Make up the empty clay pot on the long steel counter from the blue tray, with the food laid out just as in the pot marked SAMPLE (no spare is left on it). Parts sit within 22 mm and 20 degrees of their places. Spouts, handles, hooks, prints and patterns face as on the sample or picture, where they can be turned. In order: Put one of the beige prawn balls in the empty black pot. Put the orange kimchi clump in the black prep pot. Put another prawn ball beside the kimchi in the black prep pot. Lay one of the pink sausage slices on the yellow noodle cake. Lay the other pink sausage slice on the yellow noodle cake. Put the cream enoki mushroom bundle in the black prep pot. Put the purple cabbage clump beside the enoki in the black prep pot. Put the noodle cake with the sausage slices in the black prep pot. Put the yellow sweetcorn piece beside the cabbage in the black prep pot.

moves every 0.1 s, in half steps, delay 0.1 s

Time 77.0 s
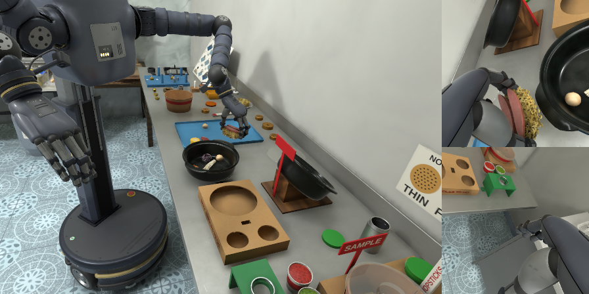C531 R437578352500600500588500453096t515488623i521606624m504606625r487607622l472604602e371470389 L524618476500600501424499565076t515499625i524408626m506408625r490458559l479460553e507536565

L475488428499582502500
L480488438497570500500
L485492447498556499500e505470439
L488494453498546499500e506514463
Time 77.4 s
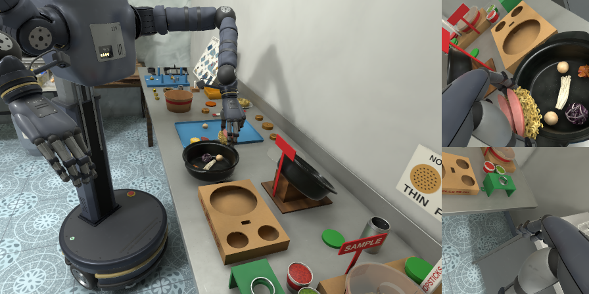C531 R437579352500600500588500453096t515488623i521606624m504606625r487607622l472604602e371470389 L518616461499600501473499596076t515499625i524408626m506408625r490458559l479460553e509526552

L487500454500546500500e507558480
L483512452499552502500e505576475
L481532452499556502500
L487556463498554499500
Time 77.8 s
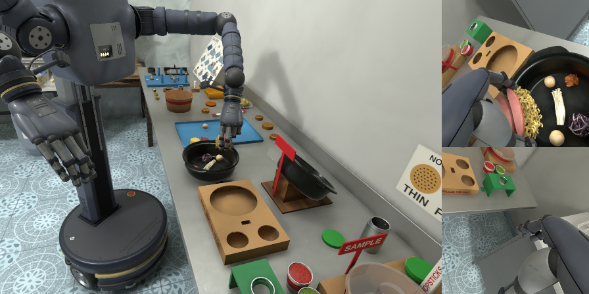C531 R437578352500600500588500453096t515488623i521606624m504606625r487607622l472604602e371470389 L516616450500600501509499600076t515499625i524408626m506408625r490458559l479460553e511534545

L493576478498550499500
L497578492498536499500
L498568499498520499500
L499550502498508499500e493532481
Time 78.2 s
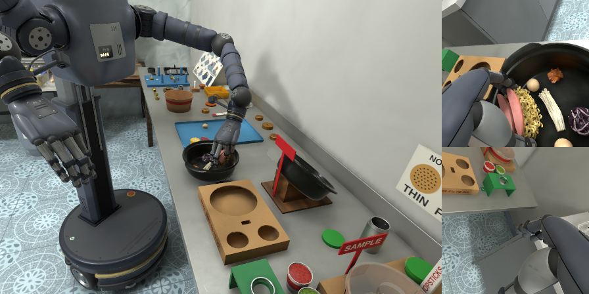C531 R437579351500600500588500453096t515488623i521606624m504606625r487607622l472604602e371470389 L514630445499600500542500591075t515499625i524408626m506408625r490458559l479460553e509552536

L499536502
L500518500
hold
Lt499495500
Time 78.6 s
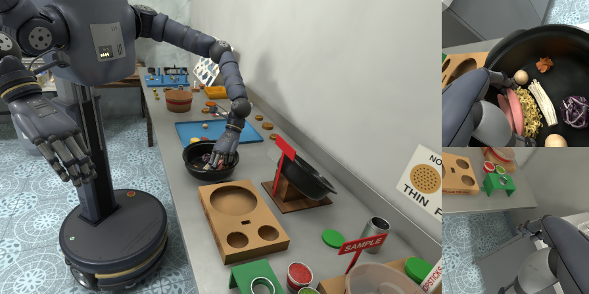C531 R437579352500600500588500453096t515488623i521606624m504606625r487607622l472604602e371470390 L514639445500600500545500589075t515499625i524408626m506408625r490458559l479460553e507558534

hold
Lt499496500i500503500
L500500500t500499500i500501500m500501500
Lt501501500i500499500m500499500
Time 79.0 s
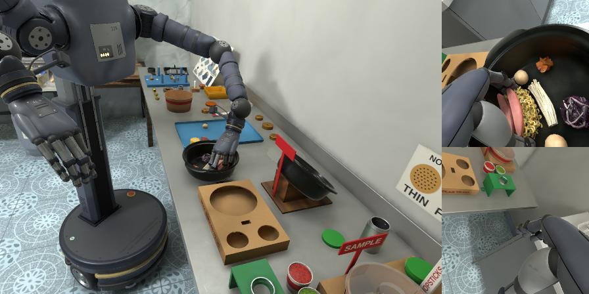C531 R437579352500600500588500453096t515488623i521606624m504606625r487607622l472604602e371470390 L514639445500600500545500589075t514499625i524408626m506408625r490458559l479460553e507557534

Lt501502500i500497500m500497500
Lt501503500i500496500m500496500
Lt500503501
Li500498500m500496500r500500501l500500501
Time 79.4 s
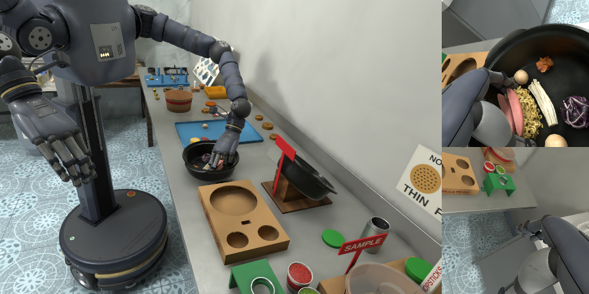C531 R437579352500600500588500453096t515488623i521606624m504606625r487607622l472604602e371470390 L514639445500600500545500589080t515501624i524405626m506406625r490458559l479460553e507558534

Lt500501500i500498500r500500502l500501502
L500496500r500500503l501502503
L500476500l501501503
L500450503502504501500r500500502l500500502
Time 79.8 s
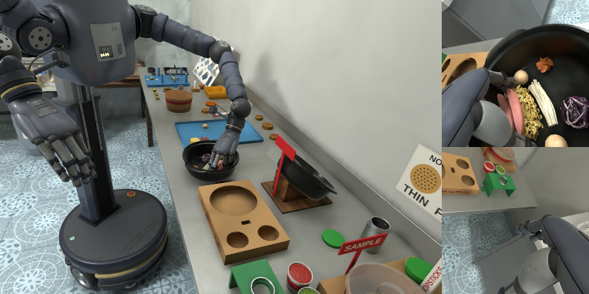C531 R437579352500600500588500453096t515488623i521606624m504606625r487607622l472604602e371470390 L514639445500600500545500589086t515503625i524402626m506402625r490458561l479461555e507557534

L499424504503514503500t500501500r500500502l500500502
L494412510502528504500t500497500i500503500m500504500r500501504l500500503e510458501
L485426527503536505500t500489500i500511500m500512500
L475452547505544507500i500511500m500512500r500501502
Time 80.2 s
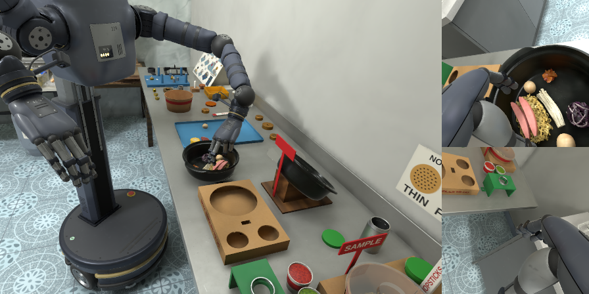C531 R437579352500600500588500453096t515488623i521606624m504606625r487607622l472604602e371470389 L513624446498600501554500584085t515503625i524403626m506403625r490459564l479461558e509550535

L462482572511560509500t500491500i500510500m500512500
L449502590513576509500t500491500i500504500m500505500e502496501
L440512601516588509500t500498500i500504500m500505500
L438514603518590507500t500498500i500504500m500503500
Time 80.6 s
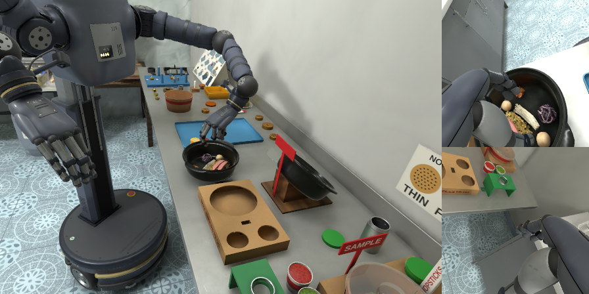C531 R437579352500600500588500453096t515488623i521606624m504606625r487607622l472604602e371470390 L505619460495600508584500554060t515491625i524415626m506417625r490460566l479461560e510548538

L438518603517586504500t500498500i500504500e500498500
L442522598516576503500e500496503
L454530579513558500500t500502500i500500499e499504504
L465538557508538499500t500496499i500503499m500503499r500500499l500500499e498512499
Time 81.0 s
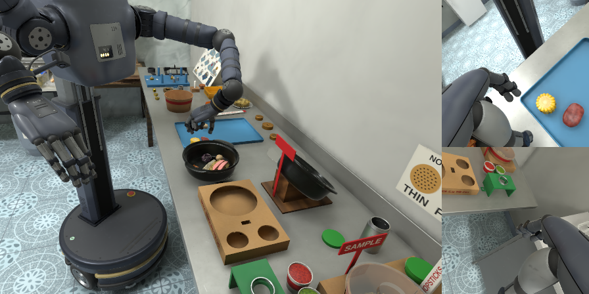C531 R437579352500600500588500453096t515488623i521606624m504606625r487607622l472604602e371470390 L492622482501598521600500495053t515488625i524419626m506419625r490460566l479461560e510547539

L480544530506524500500t500499500i500501500m500501500r500501500l501500500e498516487
L492544512504516501500t500495499i500503500m500502499r500500499l500500499
L497528503t500501500i500499500m500499500r500500501l500500501
Lt500501500i500499500
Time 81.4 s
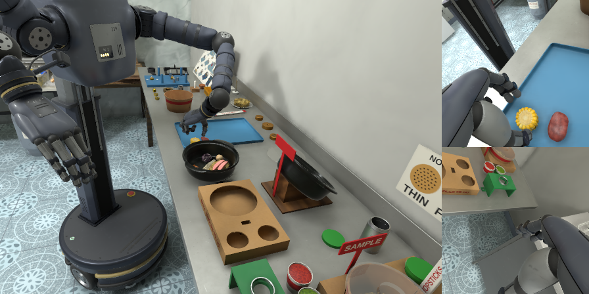C531 R437579352500600500588500453096t515488623i521606624m504606625r487607622l472604602e371470390 L488630490506597525597500474050t515486625i524421625m506421625r490460566l479461559e509550537

L500500500
hold
L500502500l500500499
L500516500
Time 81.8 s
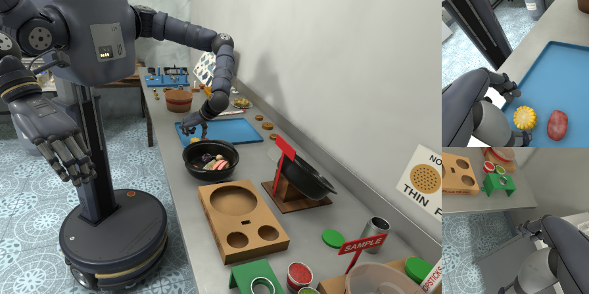C531 R437579352500600500588500453096t515488623i521606624m504606625r487607622l472604602e371470390 L488631490506597525596501473051t515487625i524420625m506420625r490460566l478461560e509551536

L500530500501500498500
L500532500
L500526500t500495500i500504500m500504500
L500516500i500505500
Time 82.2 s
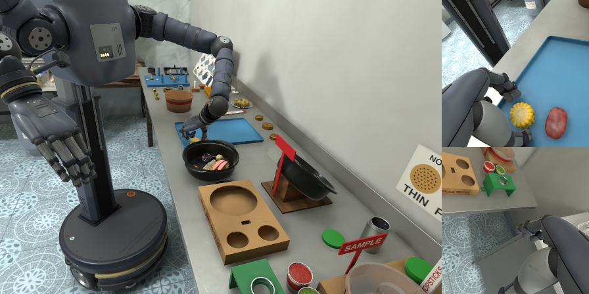C531 R437579352500600500588500453096t515488623i521606624m504606625r487607622l472604602e371470390 L488636490507596526596500473051t515487625i524420625m506420625r490460566l478461559e509554535

L500508500t500495500i500505500m500504500
Lt500495500i500505500m500504500
Lt500496500i500505500m500504500
Lt500496500i500505500m500504500
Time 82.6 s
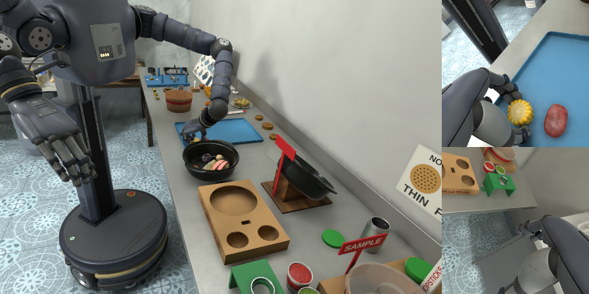C531 R437579352500600500588500453096t515488623i521606624m504606625r487607622l472604602e371470390 L488639489507596525596500473041t515481625i524426625m506425625r490460566l478461559e508555535

Lt500495500i500505500m500504500
Lt500500499i500499500m500504501
Li500499500m500504501
Lt501496499i500503499m500500499r500500499
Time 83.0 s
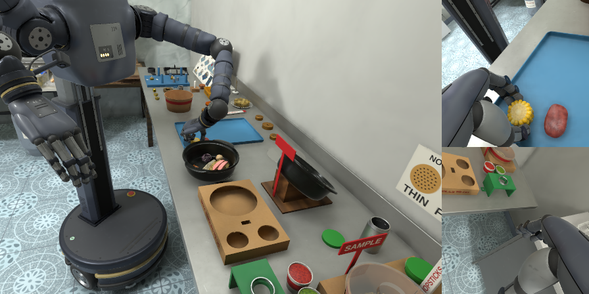C531 R437579352500600500588500453096t515488623i521606624m504606625r487607622l472604602e371470390 L488639489507596525596500473035t515479625i524429626m506430625r490460566l478461559e508555535

Lt501492500m500500499r500500497l501500498
L500496500
L500476500t500494500i499503500m500501500r500500497l501500497
L500450500500496500500t500495499r500500497
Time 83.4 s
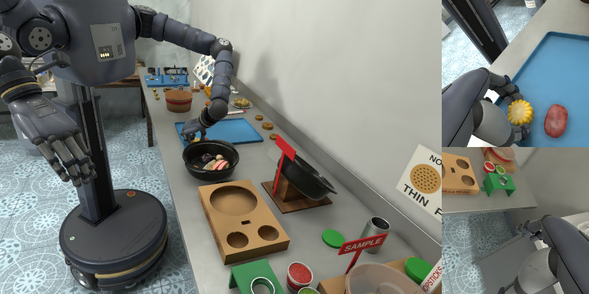C531 R437579352500600500588500453096t515488623i521606624m504606625r487607622l472604602e371470390 L488638490507596525596500473034t515478625i524429625m506429625r490460564l479461558e508555535

L501426496498478499500l500499498e509460529
L503414487500458500500e509454539
L509428468500442500500e505466534
L513452448499430502500e503484518
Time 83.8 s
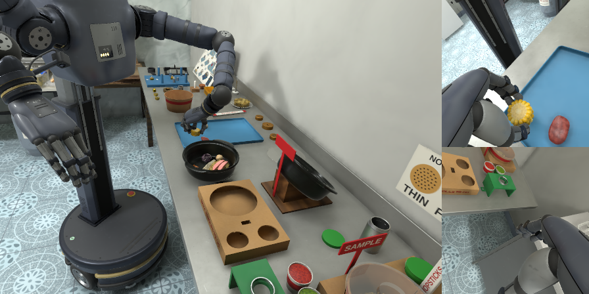C531 R437579352500600500588500453096t515488623i521606624m504606625r487607622l472604602e371470389 L488624488503597526599499489034t515478625i524429626m506429625r490460561l479460555e510548540

L516474432499420502500m500502499r500499499e500496518
L518484423500412500500e500502513
L518492423500406500500e499502520
L518496423500406500500e499500520
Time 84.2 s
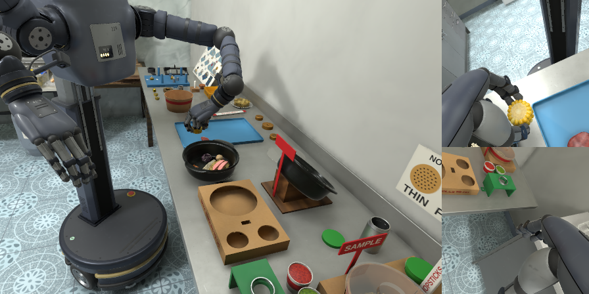C531 R437579352500600500588500453096t515488623i521606624m504606625r487607622l472604602e371470390 L491617475489597524590500544034t515478625i524429626m506429625r490459561l479460555e510546544

L517504428498412499500e500496516
L513516435498420499500e500496506
L509542455498428499500e499502507
L505568473498436499500e498510509
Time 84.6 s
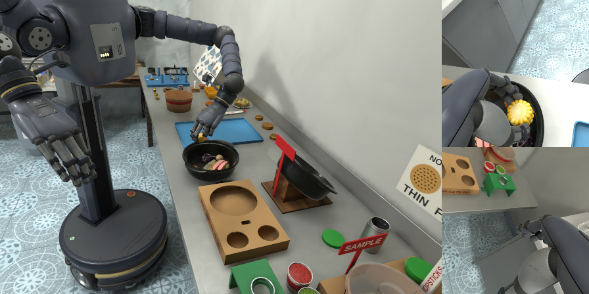C531 R437579352500600500588500453096t515488623i521606624m504606625r487607622l472604602e371470390 L494618459477596513545499589034t515478625i524429626m506429625r490459561l479460555e510545547

L501578490497454500500e497520500
L498574499498474499500
L499560502498488499500
L499544502
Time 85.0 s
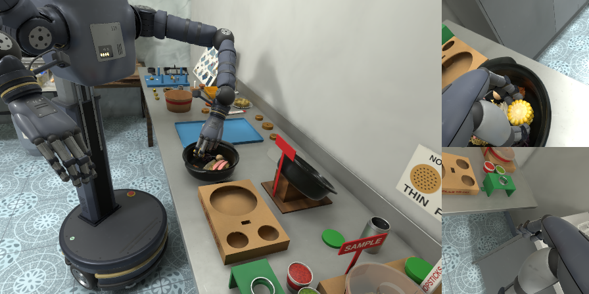C531 R437578352500600500588500453096t515488623i521606624m504606625r487607622l472604602e371470389 L495632455474596503511500599034t515478625i524429626m506429625r490459561l479460555e509548547

L500522500
Lt501496500
Lt500499500i500501500m500501500
L500498500t500501500i500499500m500499500
